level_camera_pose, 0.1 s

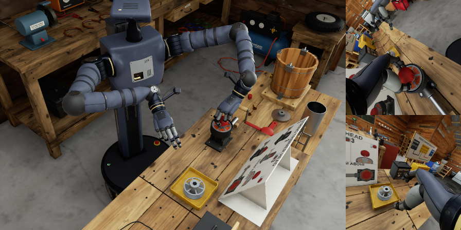R 35 920 852, 38 86 -33, 14 -41 -90, 75, tips 15 2 124, 24 91 126, 6 92 126, -10 40 66, -21 39 60. L 259 970 1037, 1 100 0, 77 -1 63, 47, tips 16 -15 125, 23 -78 126, 6 -77 126, -10 -40 66, -21 -39 60. Base. Camera 1971, 2 67 74, 100 -3 0
R509730463538586467514459410075t500500500i500500500m500500500r500500500l500500500 L565742509501600500577499563047t500500500i500500500m500500500r500500500l500500500 B500500500

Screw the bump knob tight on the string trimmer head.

Rr500500499 L565742509500600500597500522030t500479496i499511499m500510497r500500498l500500498
